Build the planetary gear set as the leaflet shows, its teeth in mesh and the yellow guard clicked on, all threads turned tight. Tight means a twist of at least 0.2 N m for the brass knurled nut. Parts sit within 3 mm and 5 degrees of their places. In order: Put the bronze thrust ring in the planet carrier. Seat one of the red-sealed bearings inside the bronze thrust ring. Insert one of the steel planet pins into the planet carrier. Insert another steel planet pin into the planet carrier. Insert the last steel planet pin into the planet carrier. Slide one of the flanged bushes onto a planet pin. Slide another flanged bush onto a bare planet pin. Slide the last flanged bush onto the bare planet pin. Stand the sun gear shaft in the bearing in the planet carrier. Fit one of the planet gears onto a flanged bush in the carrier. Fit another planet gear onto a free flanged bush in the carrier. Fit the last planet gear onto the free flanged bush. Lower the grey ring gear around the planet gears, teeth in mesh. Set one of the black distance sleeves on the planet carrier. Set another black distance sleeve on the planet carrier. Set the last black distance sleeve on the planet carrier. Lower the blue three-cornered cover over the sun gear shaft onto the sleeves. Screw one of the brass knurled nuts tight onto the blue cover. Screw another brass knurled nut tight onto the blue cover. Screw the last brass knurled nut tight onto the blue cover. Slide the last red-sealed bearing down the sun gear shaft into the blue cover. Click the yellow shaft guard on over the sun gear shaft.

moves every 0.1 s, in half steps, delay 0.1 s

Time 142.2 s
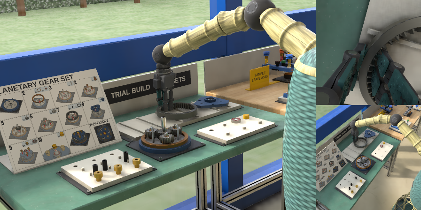C517 R500643734500600500561500421022e590543666

Re532534525
Re529534524
Re528536522
Re528540522
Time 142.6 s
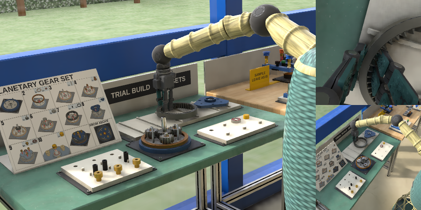C517 R500643734501600500561500421022e596549671

R499498498499500503500e527534518
R501492497502500506500e532512513
R501480497509500509500
R504462494518500515500
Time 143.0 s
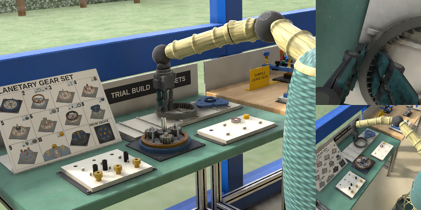C517 R500643734499600501561501421022e601554675

R505448490526500521500
R509442484527500525500
R511444484527500523500
R512446479528500522500e575450492
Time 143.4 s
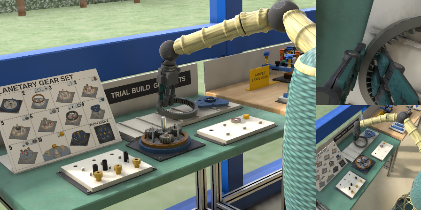C517 R502635733486597519559524423022e615544675

R513446477528498522500
R519450475528500522500
R522452472527500523500
R521456470526500521500e561468486
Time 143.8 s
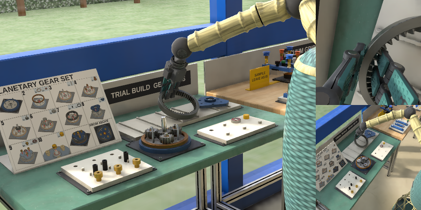C517 R504625729470586540552550431022e630533672

R520458472523500518500
R518460477517500513500
R510458480511500509500
R503450478506502504500
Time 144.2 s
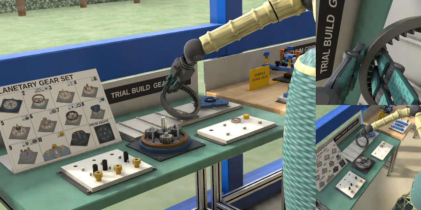C517 R509617724458573554544568442022e641528670

R497444465499506498500
R492438444497510497500
R489434423497514497500e483458474
R489438415497516497500
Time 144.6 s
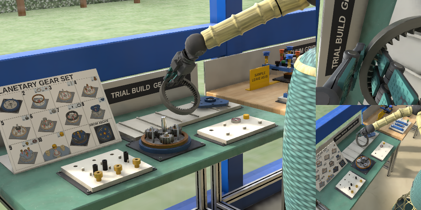C517 R508608717458570558539572442022e643522667

R489446415497516499500
R487452416497516499500
R487454416497516497500e462456468
R486454414497516497500
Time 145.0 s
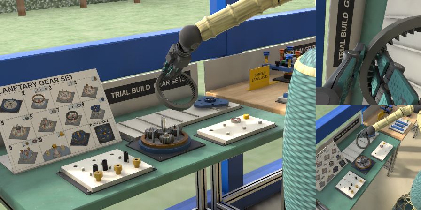C517 R506598700465570563532572438022e638513660

R486456414497516499500
R488458413499516498500
R487458411499516498500e457460460
R487464410497516497500
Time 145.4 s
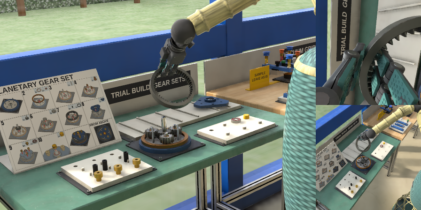C517 R503590683473570567524572435022e629503652

R485474412495516497500
R486496414497516499500e443474462
R487520416497516499500e437486470
R489542423497514497500
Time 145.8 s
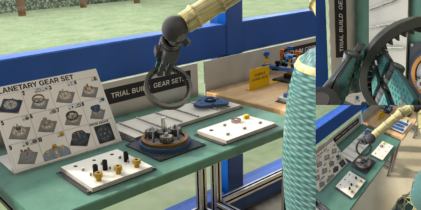C517 R500586664482570569516572432022e618496643

R491548429495512497500
R492546437496510499500
R494538451496508499500e452510489
R498528469
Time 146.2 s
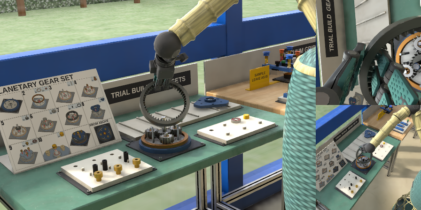C517 R498597650488569571509572431022e603494637

R500516487495502497500
R502504493
hold
hold
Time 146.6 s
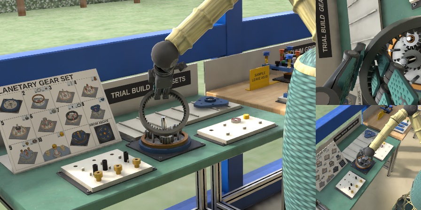C517 R497603646491570571508572431022e598496636

hold
R503492497496500499500
R503492497494500500500
R501496496
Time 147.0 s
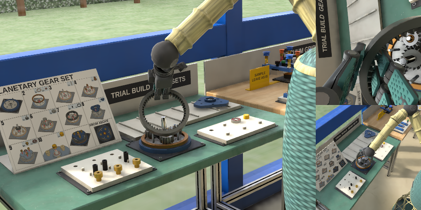C517 R497603646491570571508571430022e598496636

R501502496
R501512496
R501520496
R503524497e487514506
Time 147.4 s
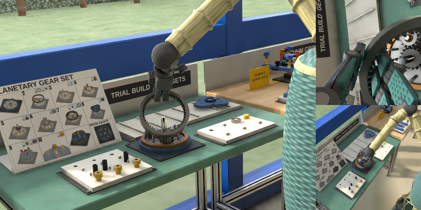C517 R497605646491571570508571430022e597497636

R503522497e489516510
R502518499491500499500e497520518
R500518506485500499500e506522525
R499520517477500499500e519530538
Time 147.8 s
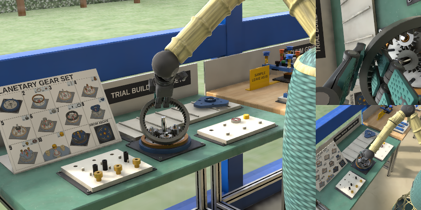C517 R497612647491571569508570429022e594499638

R498524526470500497500e530540551
R499528530465500497500e536548558
R498530532465500497500e532554559
R497532530465500497500e527556556
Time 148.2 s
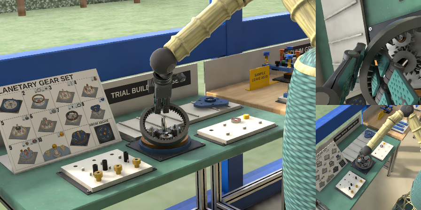C517 R497619652494584554509554416022e600507648

R497534528465500497500e526558552
R497536524465500497500e520558546
R500534519468502498500e516556541
R500528513474500498500e511548532
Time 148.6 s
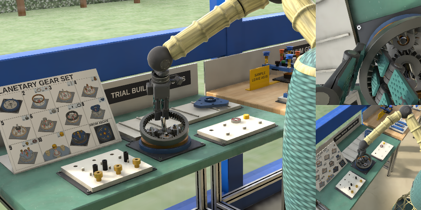C517 R496627658497595530511530405022e605520660

R498520507480500498500e506538523
R499516504485500499500e504530518
R501514502485500499500e503526516
R501514502485500501500e506528517
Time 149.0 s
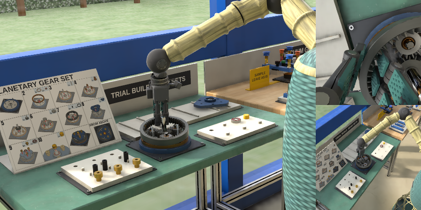C517 R496633661499599515511515402022e606528665

R501514502485502499500e503526514
R501510502487502498500e499522511
R500506500491500499500e499518509
R500504500493500498500
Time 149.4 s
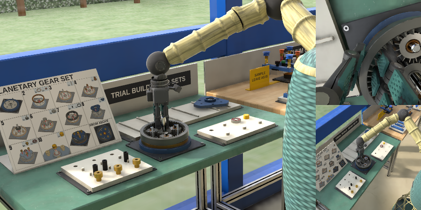C517 R496638661499600504511504401022e607534669

R500504500493500498500
R500502500
R499498498497502499500
R501496497
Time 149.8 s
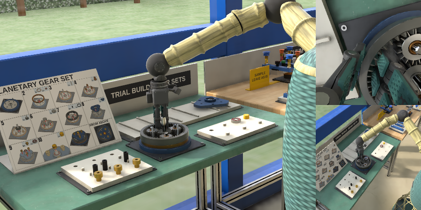C517 R496640662499600499512499401022e607537670

hold
hold
R499502498504500499510
R499502498504500499509
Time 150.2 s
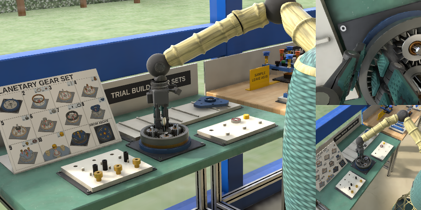C517 R496640662499600499511499401023e608537670

hold
hold
R500498500
R500488500
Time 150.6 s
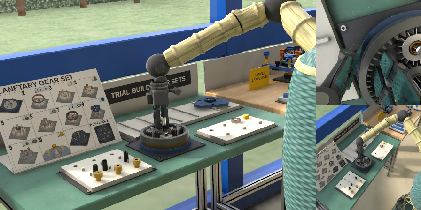C517 R496640662500600500511500401031e607537670

R499470498
R501444497e516484497
R499424496e517478494
R493420485e508470487
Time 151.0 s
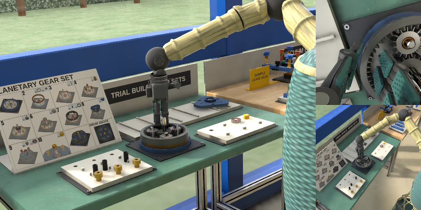C517 R496632662500600500511500401031e609534669

R485426467e496466480
R475436445e482466477
R467450427e468468473
R463474413e454474471
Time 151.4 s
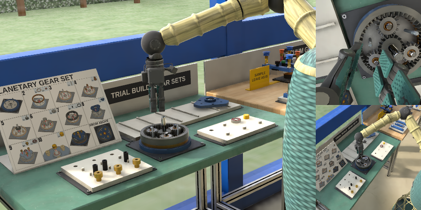C517 R492617653500600500511500401031e608527665

R459498410e446484472
R459514410e442490473
R459520408498498501500e438494472
R461522410e440496472
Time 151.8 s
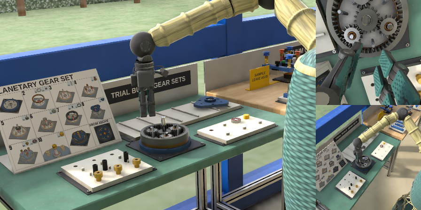C517 R483617634500600500511500401031e597523659

R461526410e437498468
R462528411e436500467
R462532411e434504465
R465534421500498500500e438508466
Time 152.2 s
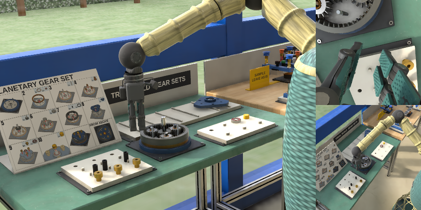C517 R475622614500600500512500401031e583522652

R471534434e448510471
R482532458
R491524480
R498510494
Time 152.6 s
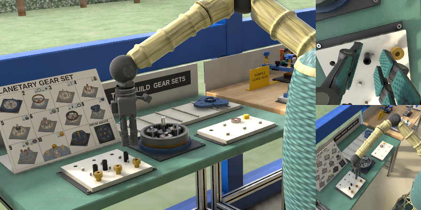C517 R470630602500600500513500401031e572524645

R499502498
hold
R499500498
R502500499
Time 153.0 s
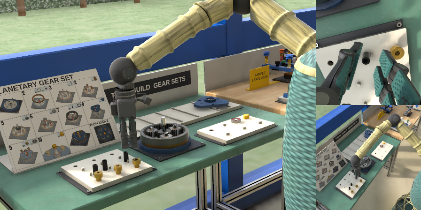C517 R469631601500600500513500401031e571525645

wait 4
R500498500
hold
hold
R501500502
hold
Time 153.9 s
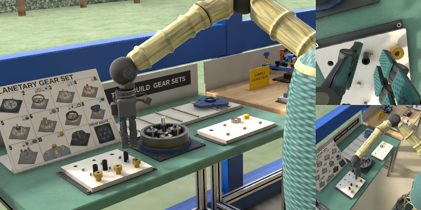C517 R470630602500600500513500401031e571524645

hold
hold
R499506498
R502512499
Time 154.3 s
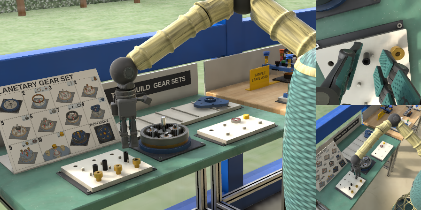C517 R470631602500600500513500401031e571524645

R502522499
R500530500
R499528498
R499518498e496512506
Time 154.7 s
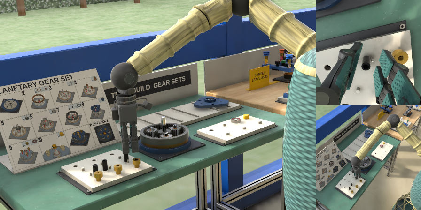C517 R470636602500600500513500401031e570526645

R502508499
hold
R500500500
R499500498500500500477
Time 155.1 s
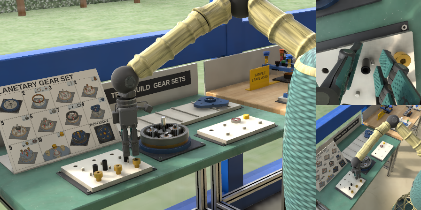C517 R470638602500600500513500401031e569528646

hold
hold
hold
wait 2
R500488500
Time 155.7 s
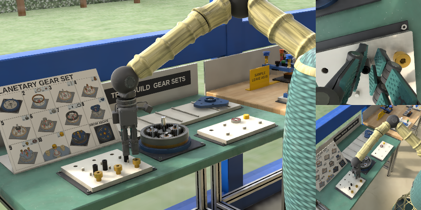C517 R470638602500600500513500401015e569528646

R500478500
R504466507500498500500
R510462518500492500500
R523458539500484500500e545494527
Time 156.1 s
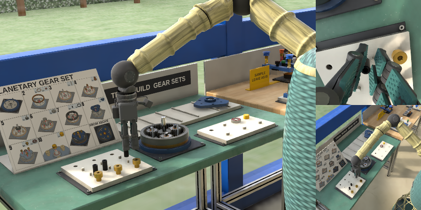C517 R471632603500600500514500401015e571526646

R537456559500474500500e562500540
R544456574500470500500e572502545
R546460573499468498500e571504542
R546464573499466498500e571508542
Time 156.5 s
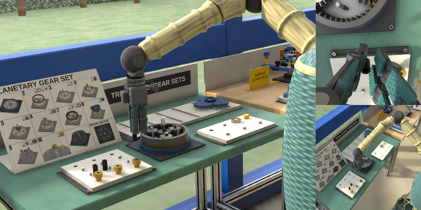C517 R478623616499600500533500406015e583525653

R547470577500468500500e572510539
R546478575500470500500e566512535
R541486566502472499500e556516530
R525498544502480499500
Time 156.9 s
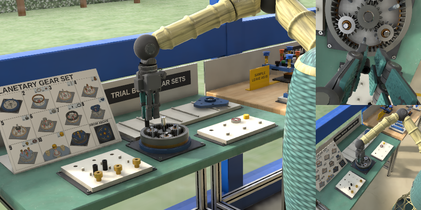C517 R488617632499600499555499416015e599527662

R513510521500490500500
R504510507
hold
R500500500502500499500
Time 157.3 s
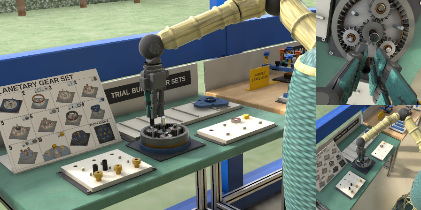C517 R491619637499600499560500420015e604530665

hold
R499500498
R499504498499500498500
R499508498
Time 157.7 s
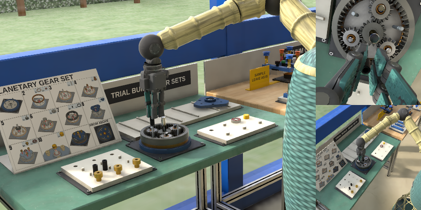C517 R491619637500600500560500420015e604529665

R498512501
R500512500
R499518498
R499524498
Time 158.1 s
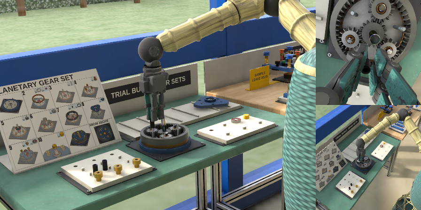C517 R491621637501600500560499420015e603530665

R500532500
R500538500e492520507
R500540500e492520507
R500536500e491516505
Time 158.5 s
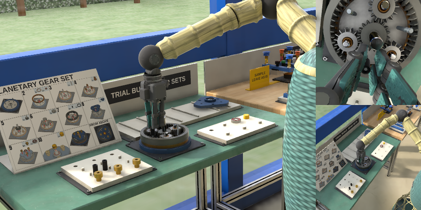C517 R491629637501600500561499420015e601533666

R499526498e493512504
R499518498
R500508500
hold
